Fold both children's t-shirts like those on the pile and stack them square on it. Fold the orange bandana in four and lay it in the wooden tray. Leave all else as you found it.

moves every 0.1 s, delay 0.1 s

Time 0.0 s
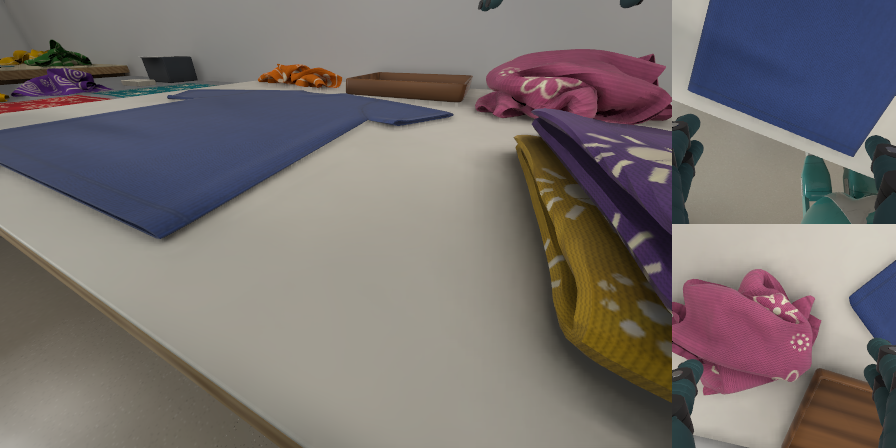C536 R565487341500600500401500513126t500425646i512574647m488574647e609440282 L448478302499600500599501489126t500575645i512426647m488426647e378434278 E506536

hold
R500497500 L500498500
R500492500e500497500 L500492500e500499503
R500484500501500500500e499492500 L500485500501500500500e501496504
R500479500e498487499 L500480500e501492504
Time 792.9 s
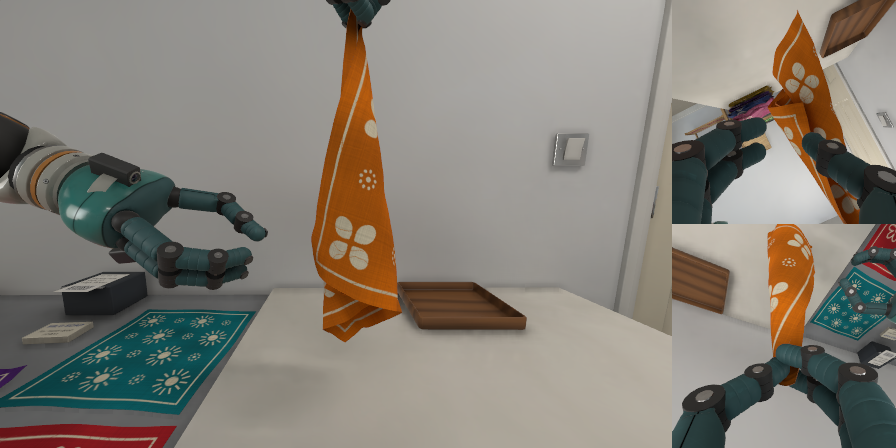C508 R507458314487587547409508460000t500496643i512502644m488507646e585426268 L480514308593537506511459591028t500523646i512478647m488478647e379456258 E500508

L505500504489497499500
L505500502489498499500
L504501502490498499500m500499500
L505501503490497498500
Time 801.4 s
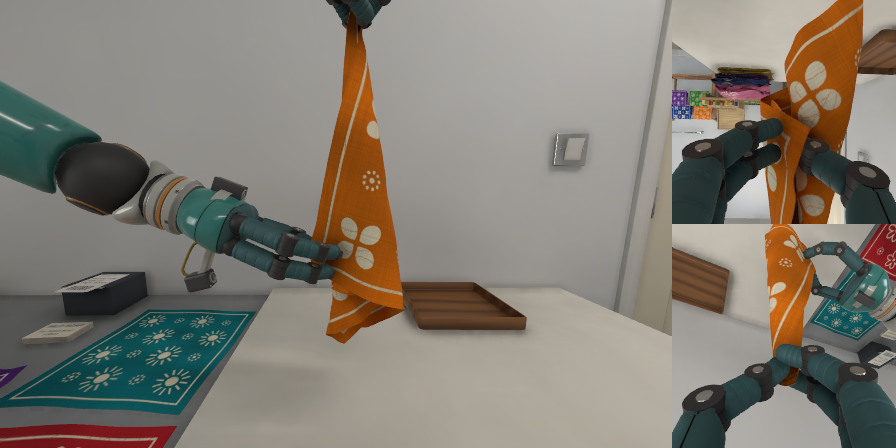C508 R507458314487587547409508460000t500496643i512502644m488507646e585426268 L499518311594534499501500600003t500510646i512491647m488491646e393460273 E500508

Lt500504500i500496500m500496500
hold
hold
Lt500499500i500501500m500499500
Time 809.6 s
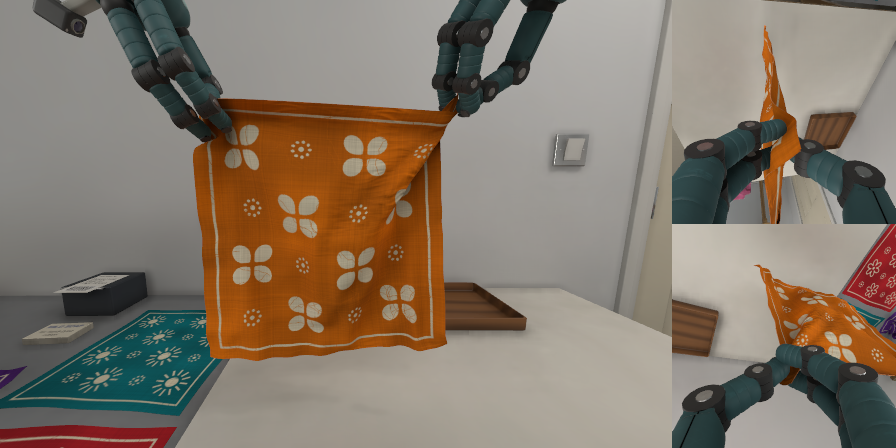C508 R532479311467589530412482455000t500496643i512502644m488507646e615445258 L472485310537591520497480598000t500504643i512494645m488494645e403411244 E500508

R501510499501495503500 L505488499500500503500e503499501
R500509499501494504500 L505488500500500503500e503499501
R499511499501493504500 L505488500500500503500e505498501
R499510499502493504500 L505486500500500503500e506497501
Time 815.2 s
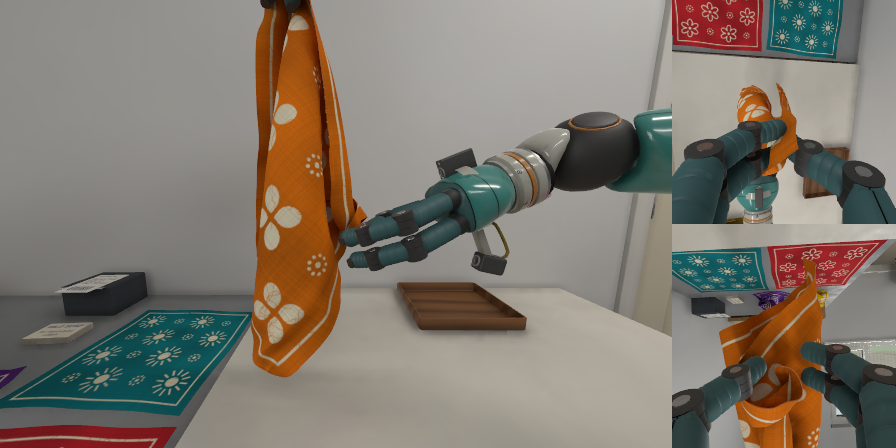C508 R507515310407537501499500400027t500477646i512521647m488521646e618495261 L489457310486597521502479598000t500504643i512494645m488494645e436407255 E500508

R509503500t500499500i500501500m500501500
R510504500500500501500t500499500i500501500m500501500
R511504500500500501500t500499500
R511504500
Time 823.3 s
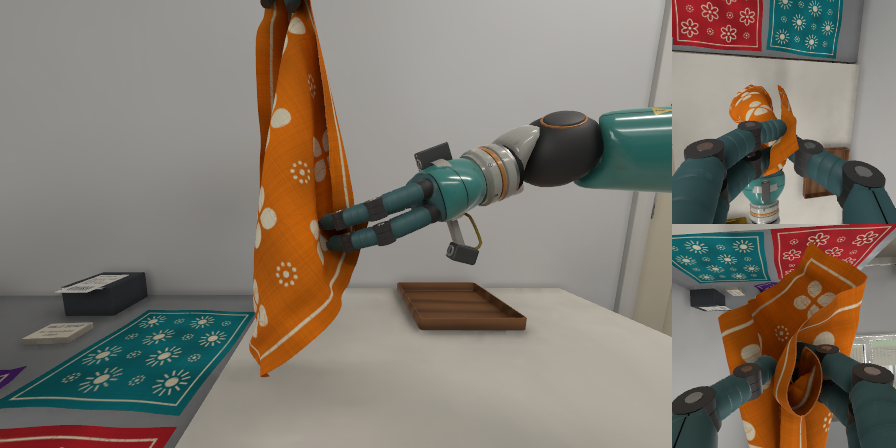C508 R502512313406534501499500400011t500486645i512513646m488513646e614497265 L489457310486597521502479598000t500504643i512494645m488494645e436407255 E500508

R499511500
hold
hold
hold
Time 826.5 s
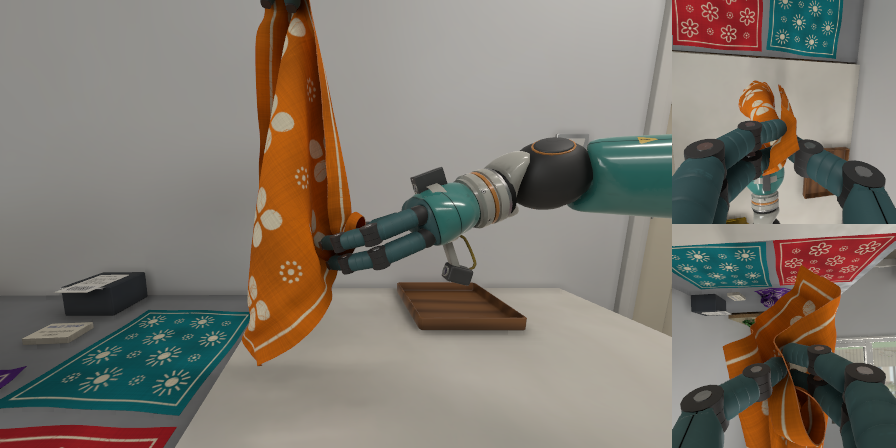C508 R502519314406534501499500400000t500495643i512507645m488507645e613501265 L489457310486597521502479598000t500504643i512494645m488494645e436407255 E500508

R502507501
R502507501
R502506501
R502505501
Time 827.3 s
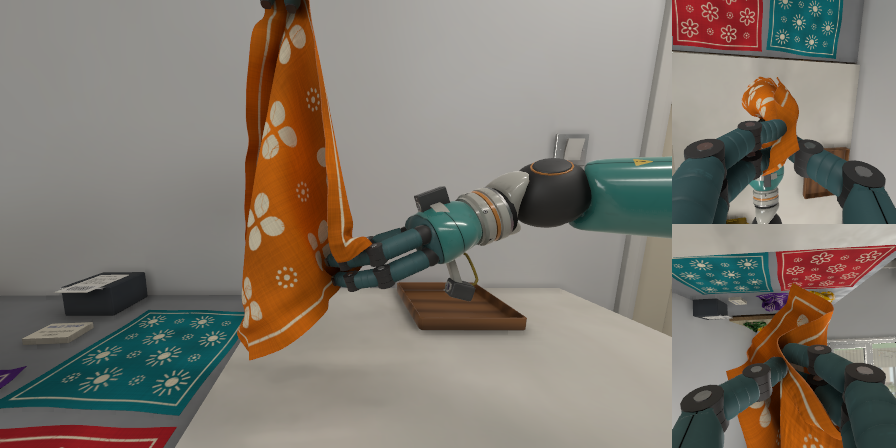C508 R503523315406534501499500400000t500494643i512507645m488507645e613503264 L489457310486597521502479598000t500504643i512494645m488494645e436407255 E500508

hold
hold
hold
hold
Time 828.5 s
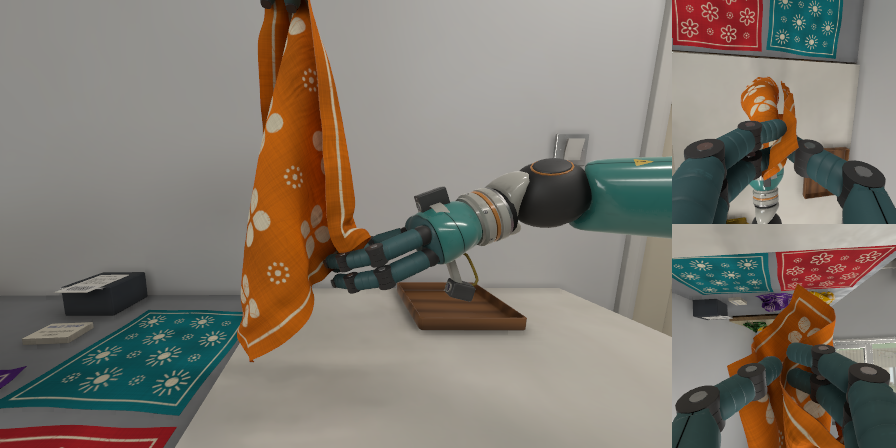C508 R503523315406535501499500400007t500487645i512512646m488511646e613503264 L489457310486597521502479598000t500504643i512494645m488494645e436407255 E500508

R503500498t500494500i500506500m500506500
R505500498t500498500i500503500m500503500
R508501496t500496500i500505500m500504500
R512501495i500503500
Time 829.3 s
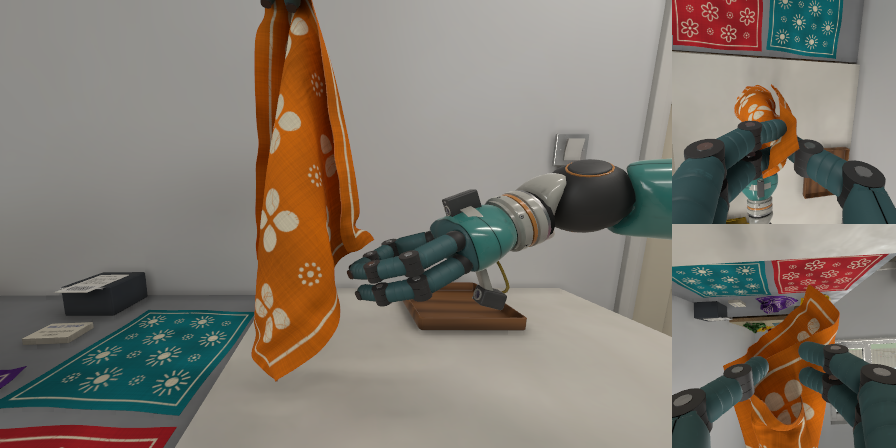C508 R510524312406535501499500400024t500478645i512520647m488520647e618502259 L489457310486597521502479598000t500504643i512494645m488494645e436407255 E500508

R512498495m500501500
R513497495t500499500i500501500m500502500
R513495495i500501500
R512495495
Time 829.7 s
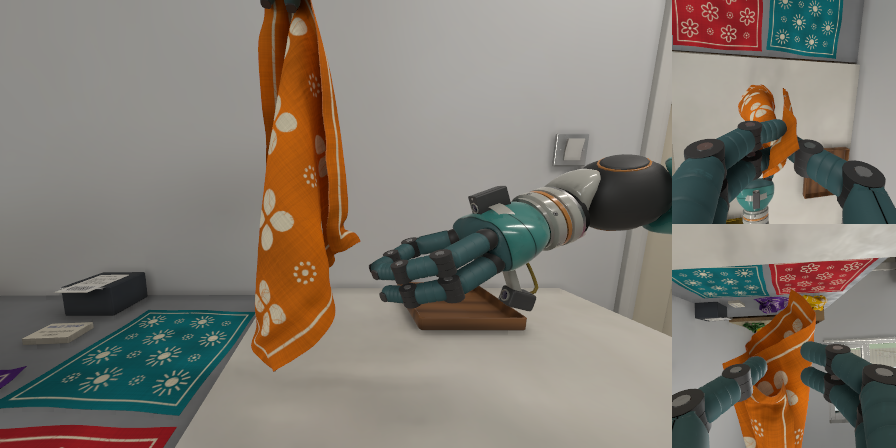C508 R516522309406535501499500400027t500477645i512521647m488522647e623500253 L489457310486597521502479598000t500504643i512494645m488494645e436407255 E500508

R508497496
hold
hold
hold
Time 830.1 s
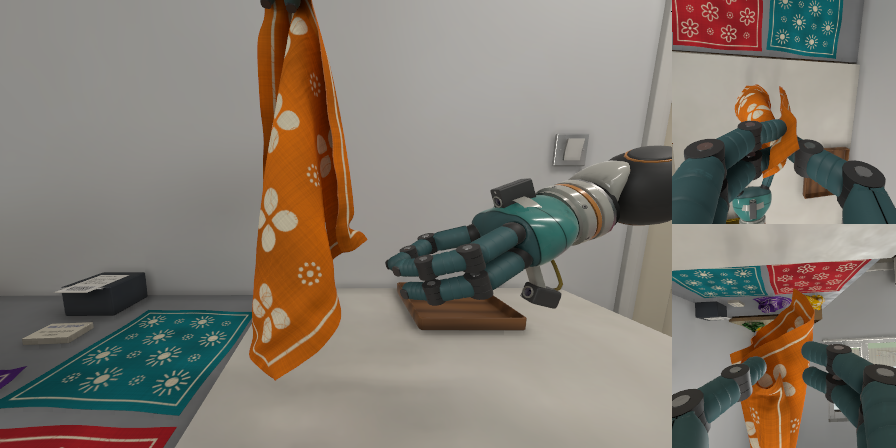C508 R519521308406535501499500400028t500477646i512522647m488522647e624500252 L489457310486597521502479598000t500504643i512494645m488494645e436407255 E500508

hold
hold
hold
hold
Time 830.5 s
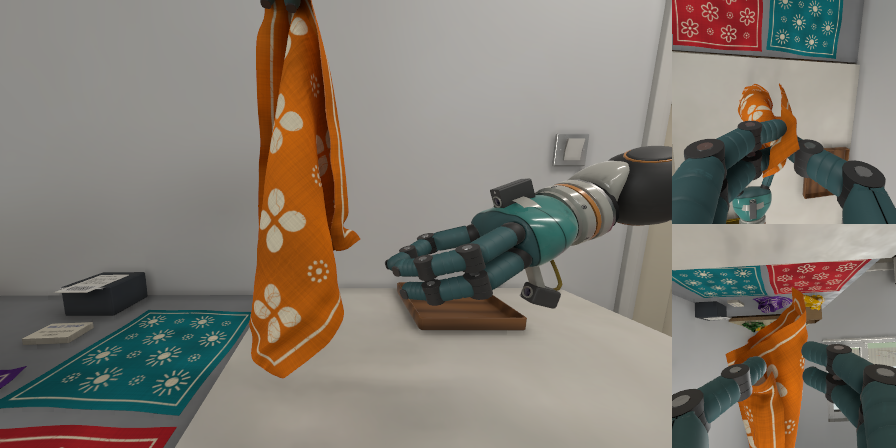C508 R519521308406535501499500400028t500477646i512522647m488523647e624500252 L489457310486597521502479598000t500504643i512494645m488494645e436407255 E500508

hold
hold
hold
hold
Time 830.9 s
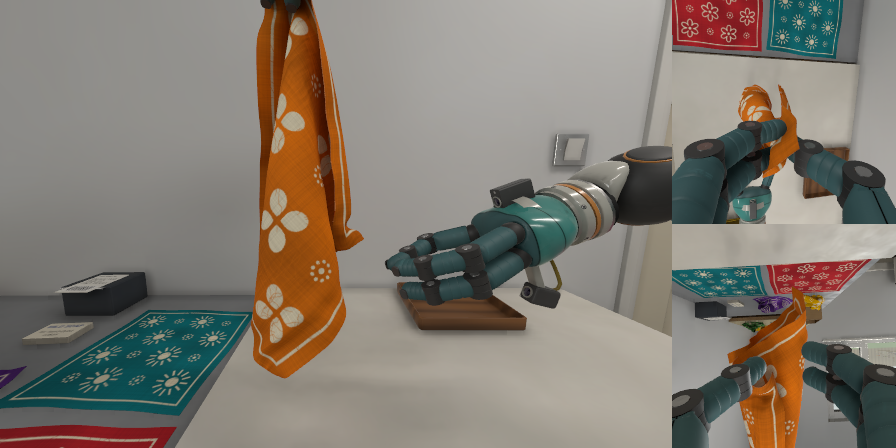C508 R519521308406535501499500400028t500477646i512522647m488523647e624500252 L489457310486597521502479598000t500504643i512494645m488494645e436407255 E500508

hold
hold
hold
hold
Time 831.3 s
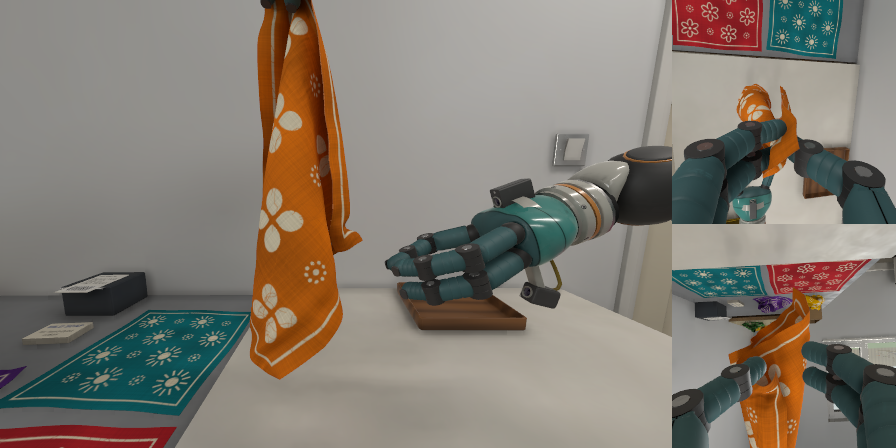C508 R519521308406535501499500400028t500477646i512522647m488523647e624500252 L489457310486597521502479598000t500504643i512494645m488494645e436407255 E500508

hold
hold
hold
hold
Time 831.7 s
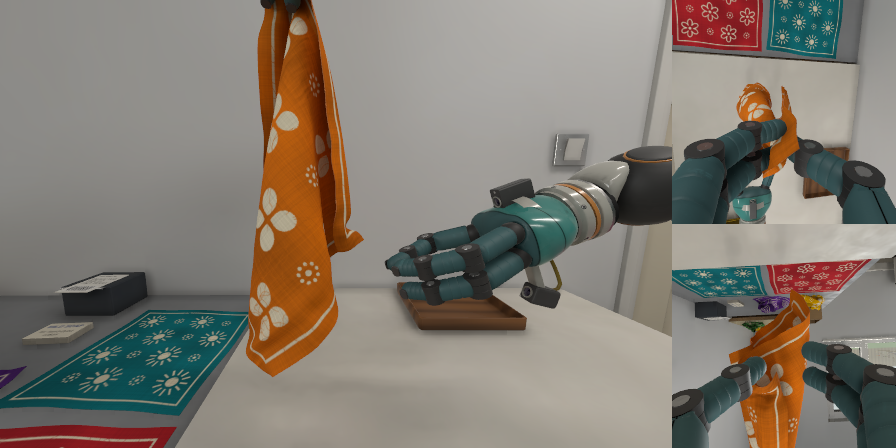C508 R519521308406535501499500400028t500477646i512522647m488523647e624500252 L489457310486597521502479598000t500504643i512494645m488494645e436407255 E500508

hold
hold
hold
hold
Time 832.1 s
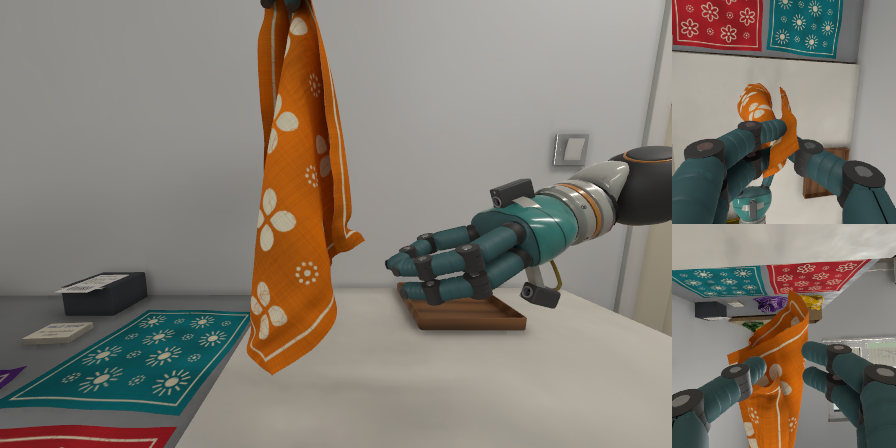C508 R519521308406535501499500400028t500477646i512522647m488523647e624500252 L489457310486597521502479598000t500504643i512494645m488494645e436407255 E500508

hold
hold
hold
hold
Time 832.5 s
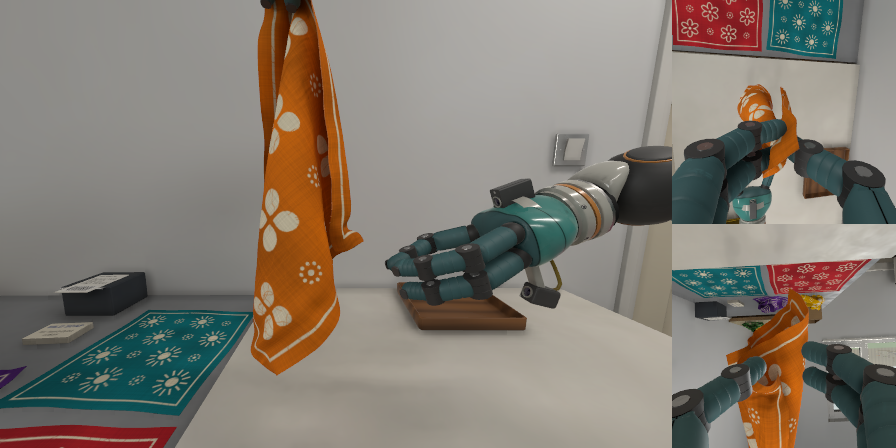C508 R519521308406535501499500400028t500477646i512522647m488523647e624500252 L489457310486597521502479598000t500504643i512494645m488494645e436407255 E500508

hold
hold
hold
hold
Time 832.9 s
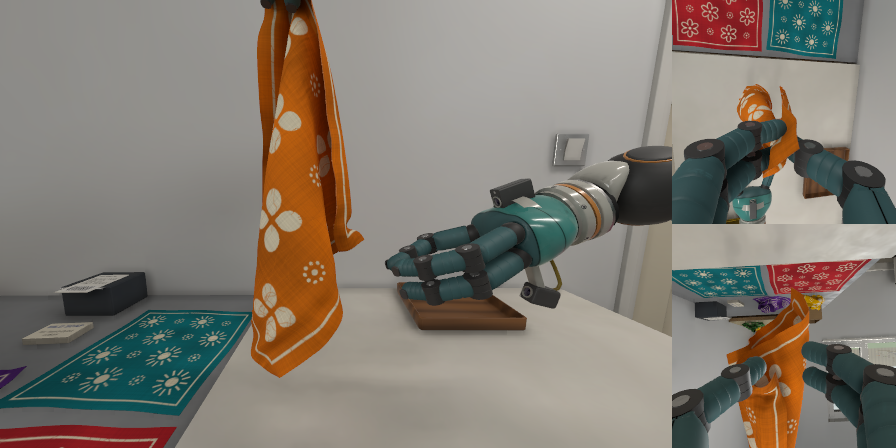C508 R519521308406535501499500400028t500477646i512522647m488523647e624500252 L489457310486597521502479598000t500504643i512494645m488494645e436407255 E500508

hold
hold
hold
R500498501500502501500 L501500501501498499500
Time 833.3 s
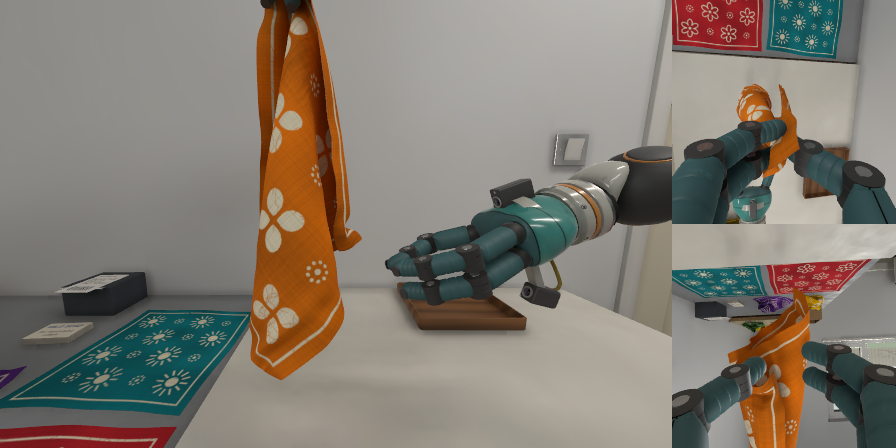C508 R519521308406535501499500400028t500477646i512522647m488523647e624500252 L489457310486597521502479598000t500504643i512494645m488494645e436407255 E500508

R500495502500505501500t500499500i500501500 L502499502502495497500
R501495503500507500500 L502499503502494496500
R501495503500507500500 L502500504502494496500
R500494503500508501500 L503500505502492496500
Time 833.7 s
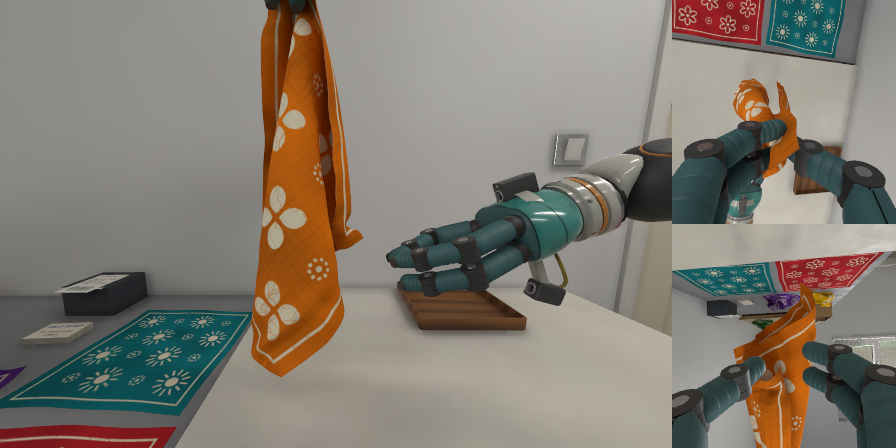C508 R519519309406534508491500400029t500476646i512523647m488523647e625498250 L490456311489597522495477597000t500504643i512494645m488494645e436406255 E500508

R500493504500509501500m500501500 L503500505502491496500
R501492504500510500500 L503500504503491495500
R500491504500511500500t500499500i500501500 L503500505504490495500
R500491505500512501500 L503500505504490494500
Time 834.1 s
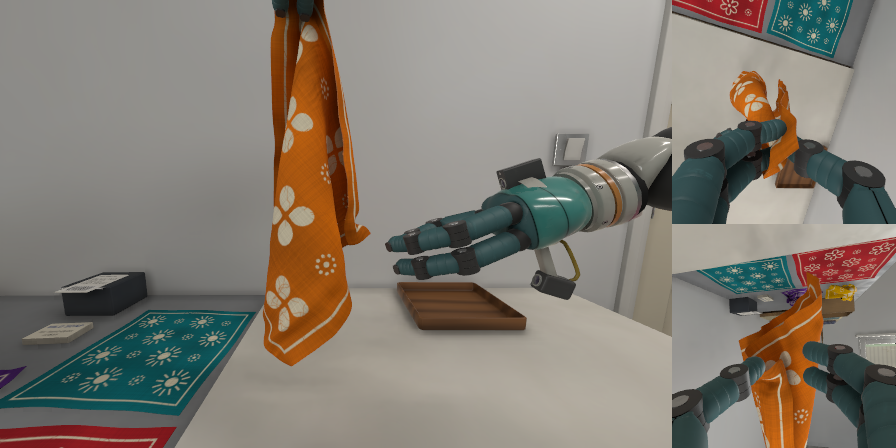C508 R519516311408533522477500403030t500476646i512523647m488523647e628494248 L492457313492597525480474594000t500504643i512494645m488494645e436406254 E500508

R500492505500512501500 L504500505503490494500e496504505
R500492505500511500500 L504499506503489494500
R500492505500510500500t500499500m500501500 L503500506503490494500
R500493504500509501500 L503499504503492496500
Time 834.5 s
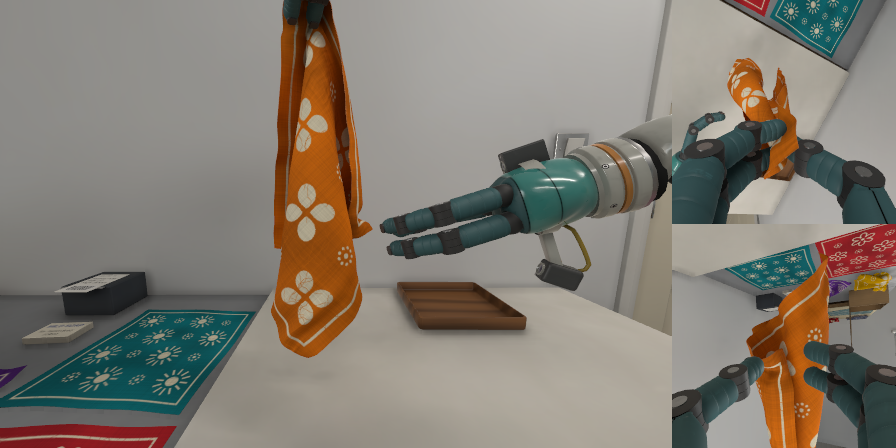C508 R520512314413532538460500408031t500475646i512524647m488523647e630482248 L493456316496596529462472588000t500504643i512494645m488494645e435407255 E500508

R499495502500507501500 L502500503502494497500
R500495501500505500500 L502500503502495497500
R501495503500506500500 L502500503502494497500
R501496503500507500500i500501500 L502500503502494496500
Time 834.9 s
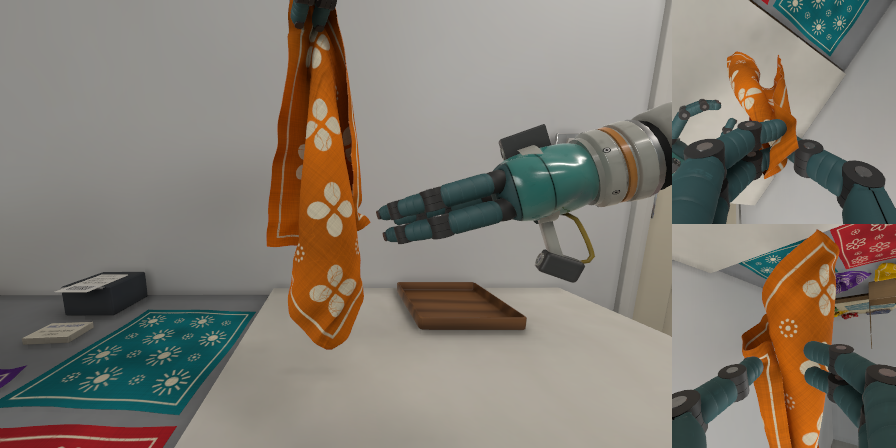C508 R519509315417530547450500413033t500474646i512524647m488524647e625458252 L495456317498595532451471583000t500504643i512494645m488495645e435406255 E500508

R502496504500507500500 L502500503502494496500
R501496503500507499500 L502500503502494497500
R501498502499505499500
L501500500501499499500
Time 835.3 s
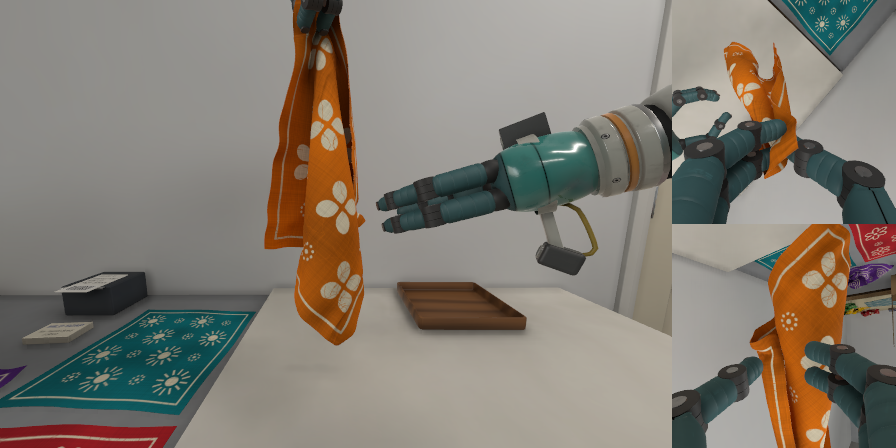C508 R520507316422531555443500418033t500474646i512525647m488524647e621451253 L496456319500594534444472578000t500504643i512494645m488495645e435406254 E500508

R500501500500500500500
L500500500500500500500
hold
L500500500
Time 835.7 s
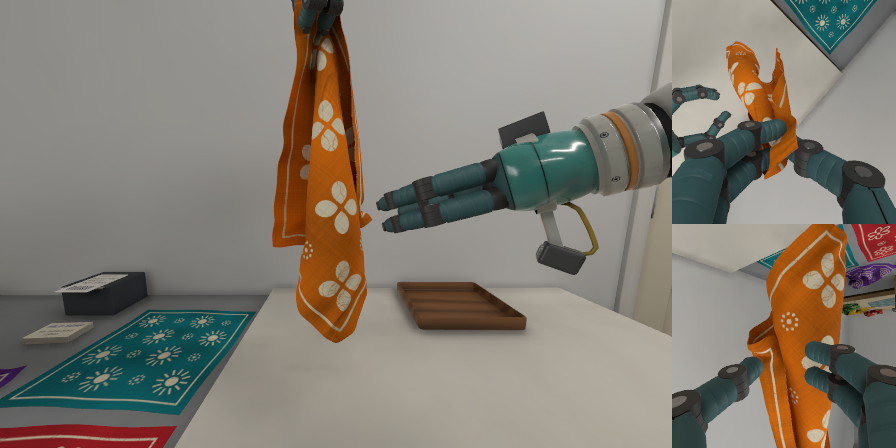C508 R520507317423531555442500419033t500474646i512525647m488524647e621450254 L496456319500594535444472578000t500504643i512494645m488495645e435406254 E500508

hold
hold
hold
hold
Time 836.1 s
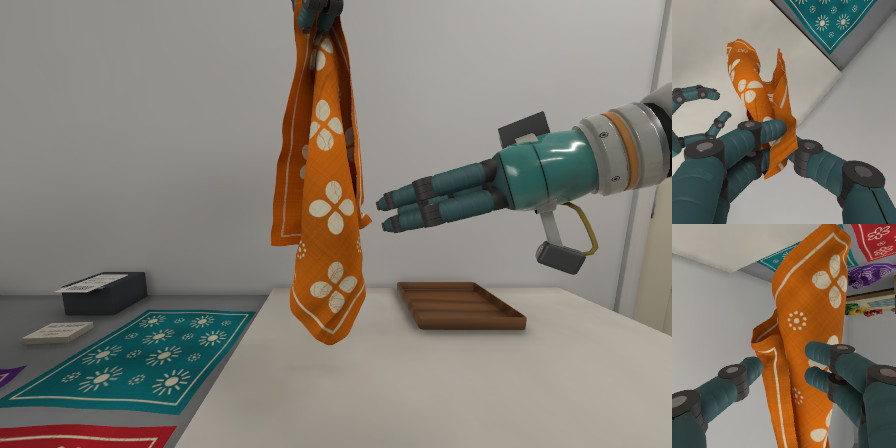C508 R520507316422531555442500418033t500474646i512525647m488524647e621450254 L496456319500594534444472578000t500504643i512494645m488495645e435406254 E500508

hold
hold
hold
hold
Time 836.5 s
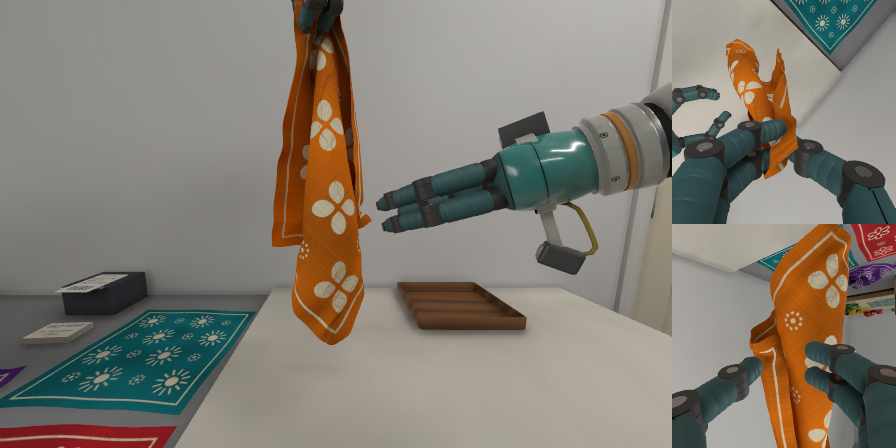C508 R520507316422531555442500418033t500474646i512525647m488524647e621450254 L496456319500594534444472578000t500504643i512494645m488495645e435406254 E500508

hold
hold
hold
hold
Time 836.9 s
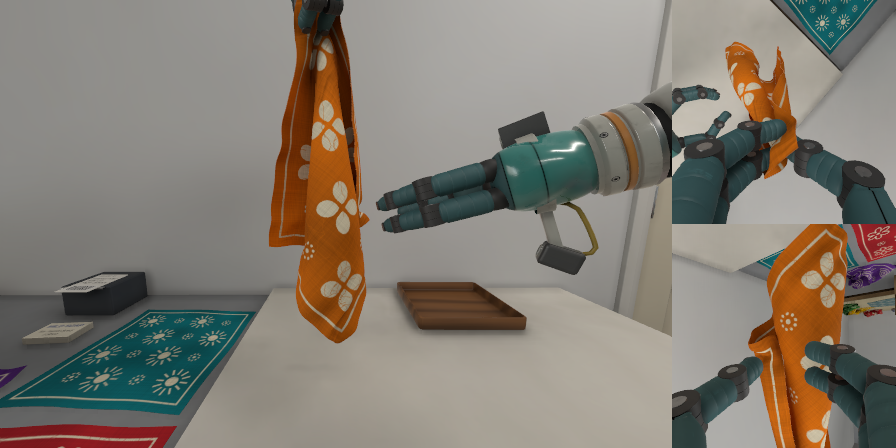C508 R520507316422531555442500418033t500474646i512525647m488524647e621450254 L496456319500594534444472578000t500504643i512494645m488495645e435406254 E500508

hold
hold
hold
hold
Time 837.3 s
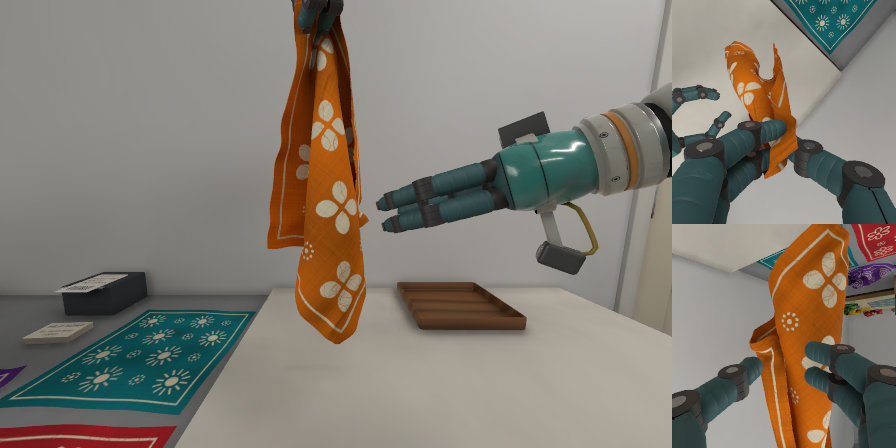C508 R520507316422531555442500418033t500474646i512525647m488524647e621450254 L496456319500594534444472578000t500504643i512494645m488495645e435406254 E500508

hold
hold
hold
hold
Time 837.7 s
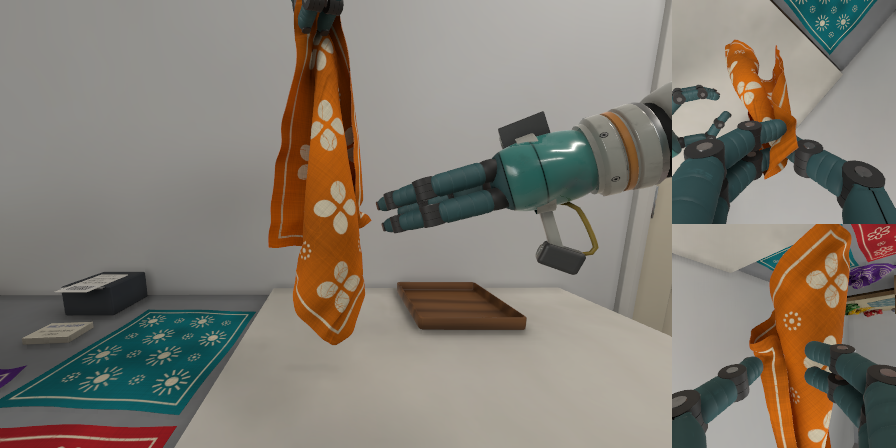C508 R520507317422531555442500418033t500474646i512525647m488524647e621450254 L496456319500594534444472578000t500504643i512494645m488495645e435406254 E500508

hold
hold
hold
hold
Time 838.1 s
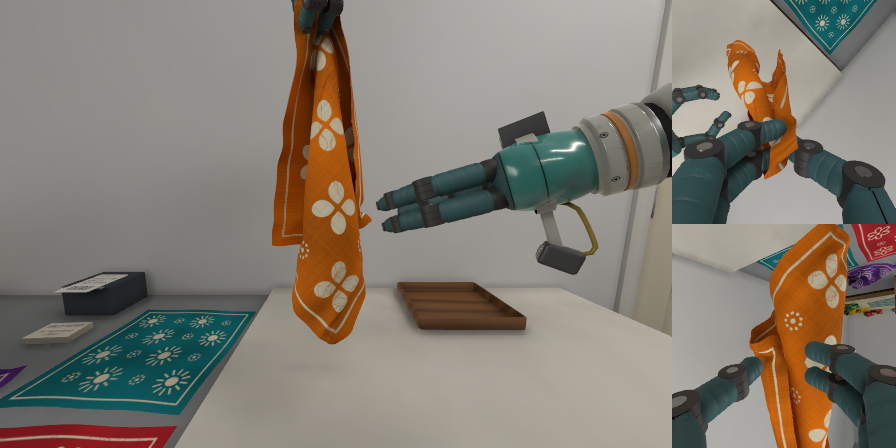C508 R520507316422531555442500418033t500474646i512525647m488524647e621450254 L496456319500594534444472578000t500504643i512494645m488495645e435406254 E500508

hold
R502500499500498500500 L500500500500507502500
R504501497500496500500 L499500499500515505500
R505502497500495501500 L499500499500517505500
R504502497500495501500 L499500500500517505500
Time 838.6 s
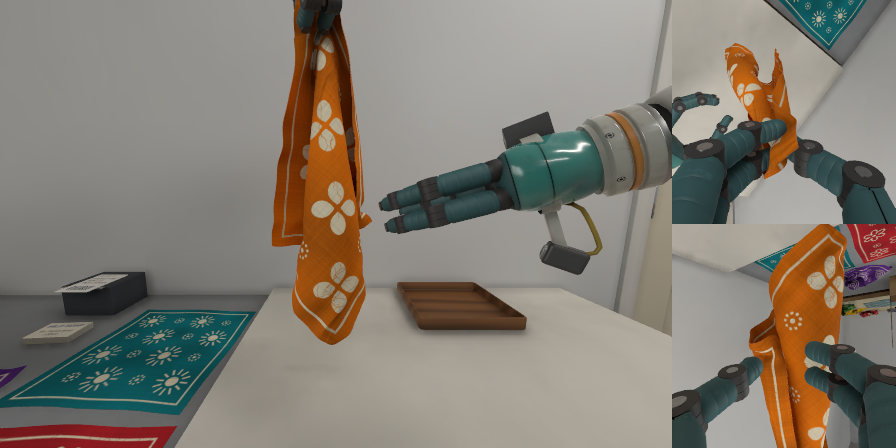C508 R521507316421531553445500417033t500474646i512525647m488524647e623452252 L495456318501594534454470583000t500504643i512494645m488495645e434407255 E500508

R503502497500495500500 L499500500500517505500
R504502498500496500500 L499500499501517505500
R504503499500497499500e512532491 L500500499501516505500
R505502499500497500500e511538489 L500501500500515504500
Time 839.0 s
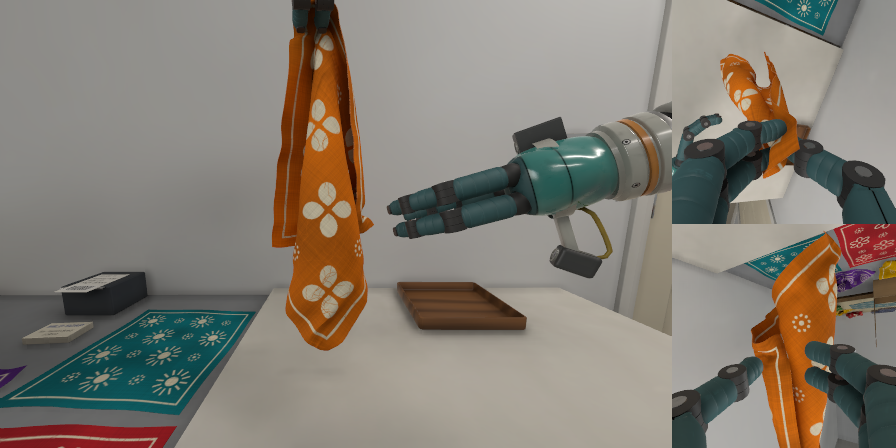C508 R523509314417531547451500413033t500474646i512525647m488524647e629466247 L495456318503594535482466593000t500504643i512494645m488494645e431408256 E500508

R504501498500496501500e510537489 L499500500500516504500
R504500497501495501500e506531491 L499500499500517505500
R503501497501495500500e504525493 L499501499500517505500
R503500497500496500500t500501500i500499500 L499500499500517505500
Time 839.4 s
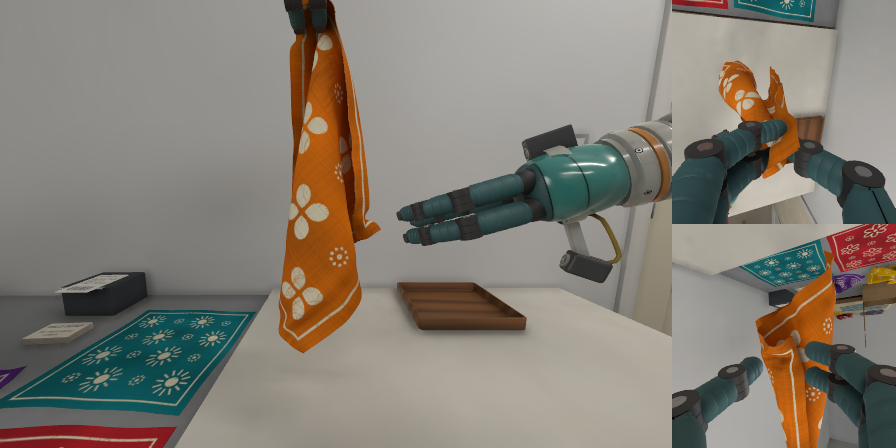C508 R524510313415531542456500410033t500474646i512525647m488524647e632477244 L495457318505594534505466594000t500504643i512494645m488494645e429410258 E500508

R503502498500496500500 L499501500500517505500
R503502499500496501500 L499500500501517505500
R502502498500495501500 L499500500501517505500
R502501498500495500500 L500500499500517505500
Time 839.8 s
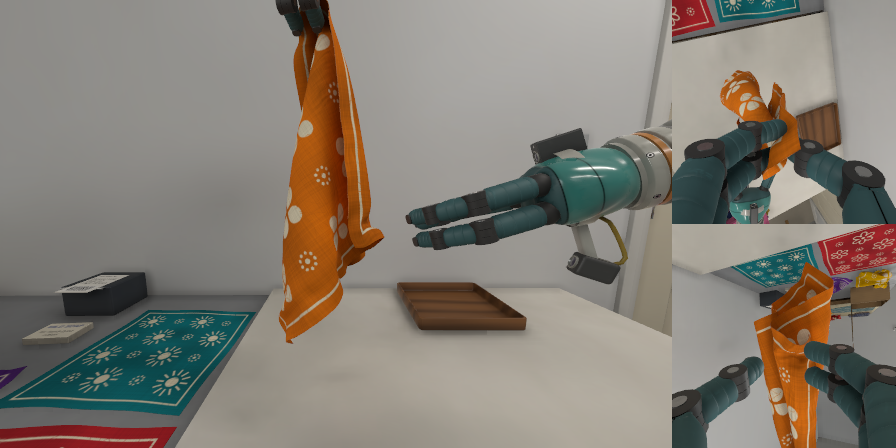C508 R526510312412531536463500407032t500475646i512524647m488524647e633486242 L494457318507594533535467588000t500504643i512494645m488494645e427412259 E500508

R502501498500496500500 L500500499500517505500
R502502498500496500500m500499500 L499500500501517505500
R501503498500495500500 L499500500501517504500
R501502498500495500500 L499500499501517504500
